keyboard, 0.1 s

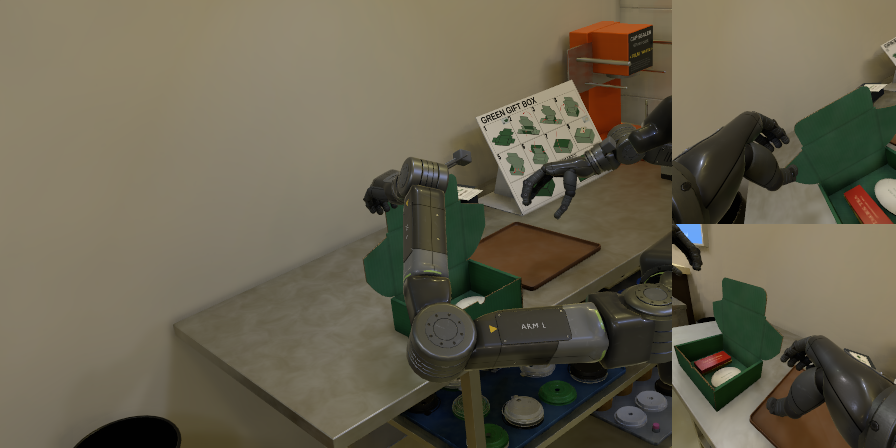R 360 723 1684, -52 81 -26, -79 -34 52, 60, tips 15 10 125, 21 84 126, 4 84 125, -13 85 121, -27 87 109. L 36 606 1476, -3 88 47, 49 42 -77, 36, tips 15 -22 124, 21 -72 125, 4 -74 125, -12 -73 122, -27 -75 109. Base. Camera 914, -6 38 92, 99 14 0

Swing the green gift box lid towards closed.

L> d9 r4 w23 k1 q1 j1 x11
